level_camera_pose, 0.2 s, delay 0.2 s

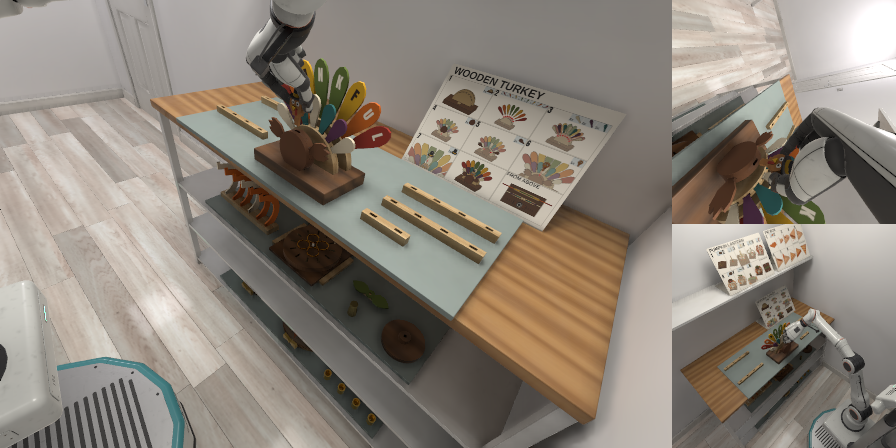R -55 229 660, 40 80 44, -78 5 62, 18, tips 23 40 176, 21 94 177, 9 63 89, -14 61 80, -31 60 72. Base. Camera 1297, 8 65 76, 99 -12 0
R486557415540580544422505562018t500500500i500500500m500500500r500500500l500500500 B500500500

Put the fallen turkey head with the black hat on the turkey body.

R486560415540580545422504563002t501513497i503487497l501500500
